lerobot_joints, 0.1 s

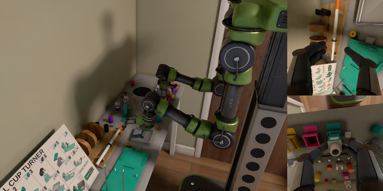R joints -6 -4 108 -39 -106 -93, 431 -242 873, 0 5 -100, 2 100 5, 27, tips 0 -23 144, 12 21 147, -12 21 147. L joints -3 -8 119 0 -106 3, 506 202 928, 71 0 -71, -71 0 -71, 47, tips 0 33 145, 12 -31 147, -12 -31 147. Torso joints 684. Base. Camera 157 1104 1751, 25 -81 -53, -95 -30 2
{"right_j1.pos": -6.3, "right_j2.pos": -3.7, "right_j3.pos": 108.5, "right_j4.pos": -38.8, "right_j5.pos": -106.5, "right_j6.pos": -93.3, "right_grip.pos": 21, "right_thumb_x.pos": 0.0, "right_thumb_y.pos": -22.8, "right_thumb_z.pos": 144.4, "right_index_x.pos": 11.5, "right_index_y.pos": 21.0, "right_index_z.pos": 146.5, "right_middle_x.pos": -11.5, "right_middle_y.pos": 21.0, "right_middle_z.pos": 146.5, "left_j1.pos": -3.3, "left_j2.pos": -8.2, "left_j3.pos": 119.3, "left_j4.pos": -0.2, "left_j5.pos": -105.9, "left_j6.pos": 3.3, "left_grip.pos": 37, "left_thumb_x.pos": 0.0, "left_thumb_y.pos": 32.8, "left_thumb_z.pos": 145.3, "left_index_x.pos": 11.5, "left_index_y.pos": -31.5, "left_index_z.pos": 146.6, "left_middle_x.pos": -11.5, "left_middle_y.pos": -31.5, "left_middle_z.pos": 146.6, "t1.pos": 683.5, "forward.pos": 0.0, "left.pos": 0.0, "turn_left.pos": 0.0}

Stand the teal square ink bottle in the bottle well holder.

{"right_j1.pos": -6.4, "right_j2.pos": -3.8, "right_j3.pos": 107.4, "right_j4.pos": -38.6, "right_j5.pos": -105.5, "right_j6.pos": -92.5, "right_grip.pos": 10, "right_thumb_x.pos": 0.0, "right_thumb_y.pos": -9.3, "right_thumb_z.pos": 139.5, "right_index_x.pos": 11.5, "right_index_y.pos": 8.9, "right_index_z.pos": 142.6, "right_middle_x.pos": -11.5, "right_middle_y.pos": 9.0, "right_middle_z.pos": 142.5, "left_j1.pos": -3.4, "left_j2.pos": -8.2, "left_j3.pos": 119.2, "left_j4.pos": -0.3, "left_j5.pos": -105.9, "left_j6.pos": 3.3, "left_grip.pos": 38, "left_thumb_x.pos": 0.0, "left_thumb_y.pos": 33.1, "left_thumb_z.pos": 145.4, "left_index_x.pos": 11.5, "left_index_y.pos": -32.1, "left_index_z.pos": 146.2, "left_middle_x.pos": -11.5, "left_middle_y.pos": -32.1, "left_middle_z.pos": 146.2, "t1.pos": 683.6, "forward.pos": 0.0, "left.pos": 0.0, "turn_left.pos": 0.0}
